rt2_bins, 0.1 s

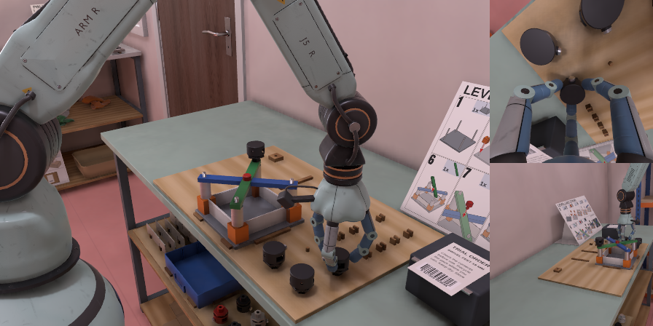R 338 -283 48, 0 0 -100, 97 24 0, 37, tips 0 -24 147, 23 14 147, -25 15 147. Base. Camera -223 -582 517, 67 60 -42, 66 -75 -3

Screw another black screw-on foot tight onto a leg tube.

0 128 128 128 128 128 128 219 128 130 127 127 127 127 129 127 127 128 128 128
